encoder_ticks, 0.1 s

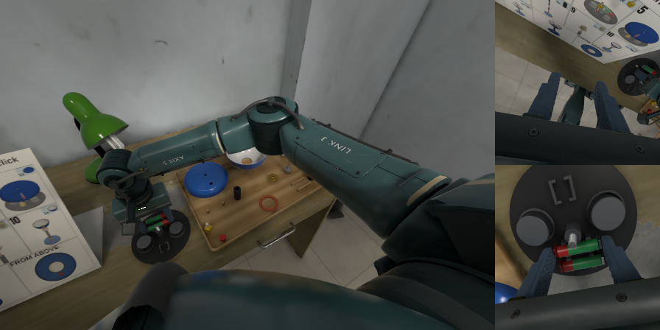R joints 84 -5 -103 74 -92 77 73, 427 103 33, 1 0 -100, -12 99 0, 58. L joints 106 72 -78 108 104 -114 62, 382 360 301, 1 0 -100, 39 -92 0, 42. Torso joints 320. Base. Head -22 45. Camera 105 -30 500, 66 -26 -71, -37 -93 0
3009,1989,878,2889,997,2918,2879,58,3259,2868,1158,3276,3230,753,2755,42,320,0,0,2048,1800,2559

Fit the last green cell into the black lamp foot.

3015,1990,882,2893,1001,2924,2879,64,3259,2868,1159,3276,3230,753,2755,42,320,0,0,2048,1801,2559
